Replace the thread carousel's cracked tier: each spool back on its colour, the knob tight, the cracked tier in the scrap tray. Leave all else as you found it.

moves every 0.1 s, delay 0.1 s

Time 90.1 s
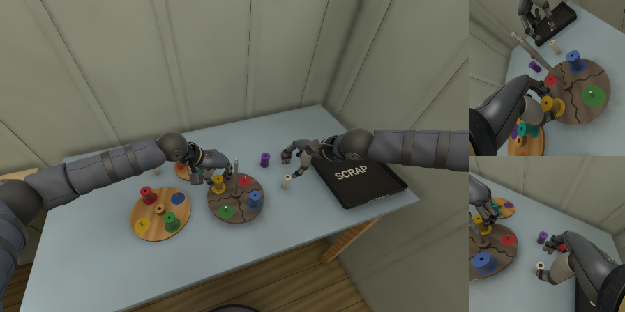C548 R541625355471595491472500596042t515518625i523575626m507576626r490541565l479539560e618544289 L484635350500600500413500450026t515474624i524434625m506432625r490460563l479461557e396580295 E500548

R475501492 L499478500l501500498
R463501489500501500500 L498469499t501482495m500510497r500500497l500500498
R456501488500502500500 L489470494499501500500
R453501487 L474480486499504500500t501481494r500499497l500500498
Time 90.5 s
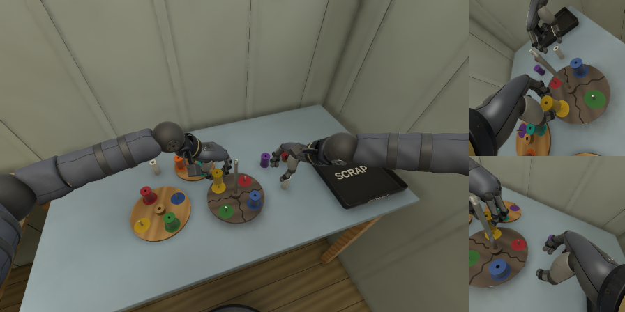C548 R527625351471595491473501596042t515518625i523575626m507576626r490541565l479539560e613549294 L482624349500600500413500451026t515474624i524434625m507433625r490460560l479460554e393575296 E500548

R452501486500502501500e476512522 L461490479500505500500i498510497l500499498
R452501486e472511523 L454497475500506500500t502480494m499511496r500499498l500499498e462488467
R454503486501502500500e470513522 L452501474500506500500r500499498l500499498e464487464
R459508488 L453502474500506500500
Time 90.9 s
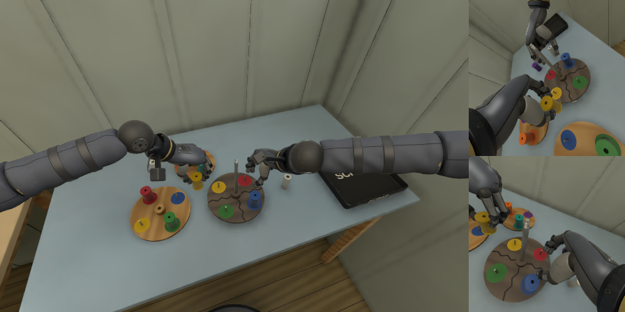C548 R508626345470595492475500597042t515518625i523575626m507576626r490541565l479539560e602554304 L464622339500600501409500458026t515474624i524434625m506433625r490459557l478459552e379570282 E500548

R468516491500501500500 L453503474499506500500
R483527495 L453502474499507500500r499498499l500499499
R495532498 L452503474500507500500
R500529499e495518499 L453503474500506500500
